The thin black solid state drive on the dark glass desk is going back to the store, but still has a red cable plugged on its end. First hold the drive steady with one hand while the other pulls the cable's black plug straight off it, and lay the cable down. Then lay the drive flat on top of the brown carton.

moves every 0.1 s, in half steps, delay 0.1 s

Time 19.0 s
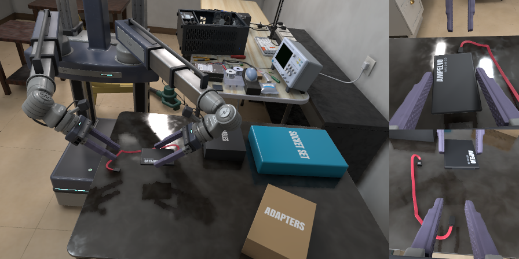C537 R455649406578562499499500400034e397610430 L486647403419558489487501599069e522610431

L605482444498464509500
L605484444497464506500
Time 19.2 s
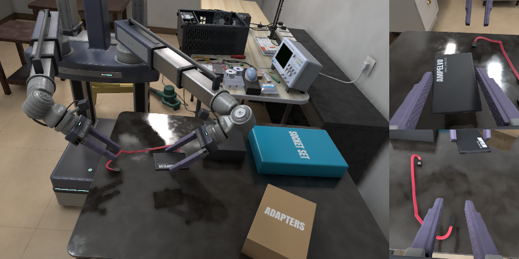C537 R455649406578562499499500400034e397610430 L497645397420555479475501597069e532610431

L605486444497464506500
L608488444497462503500
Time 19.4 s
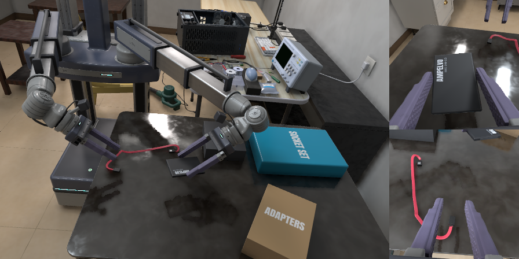C537 R455649406578562499499500400034e397610430 L510644390422553466460500592069e545610430

L609492442499462501500
L608494444499462501500
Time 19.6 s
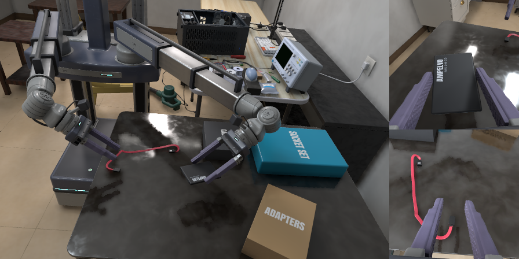C537 R455649406578562499499500400034e397610430 L519643385425552458451500587069e549610430

L609494442500462500500
L609496442499462499500
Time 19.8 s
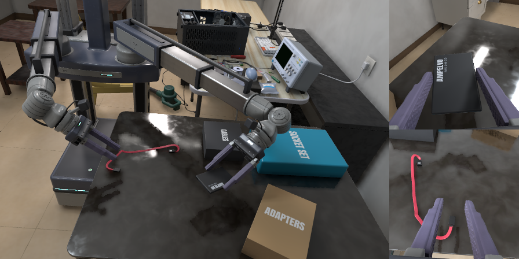C537 R455649406578562499499500400034e397610430 L530643379431551449440500580069e556610430

L609496442499462499500
L608498444500462500500
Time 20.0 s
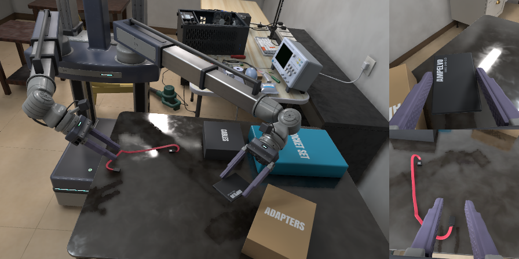C537 R455649406578562499499500400034e397610430 L544643372441551438428500569069e565610428

R497496500 L606500445501462499500
L602506447504464496500
